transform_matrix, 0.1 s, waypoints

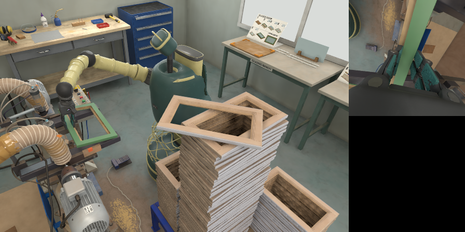R 832 23 210, 16 -2 -99, 98 -8 16, 30. Base. Camera 1043 1283 1153, -49 -61 -62, -78 63 0
matrix: 0.080 0.984 0.159 0.832 0.997 -0.078 -0.020 0.023 -0.008 0.160 -0.987 0.210; gripper: 0.030
base: 0.000 0.000 0.000

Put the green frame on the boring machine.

matrix: 0.087 0.992 0.092 0.846 0.996 -0.086 -0.014 0.024 -0.006 0.093 -0.996 0.180; gripper: 0.000
base: 0.000 0.000 0.001
